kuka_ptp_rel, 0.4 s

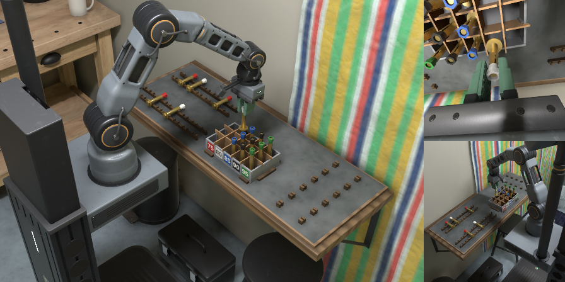R joints 15 24 103 -1 56 -13, 485 -116 165, -5 -1 -100, 1 100 -1, 15. Torso joints 541. Base. Camera -535 -1077 1216, 51 56 -65, 74 -67 1

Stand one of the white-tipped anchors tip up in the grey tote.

PTP_REL {A1 -0.10, A2 5.11, A3 2.32, A4 -0.34, A5 -7.93, A6 0.96}
GRIP(9.7)
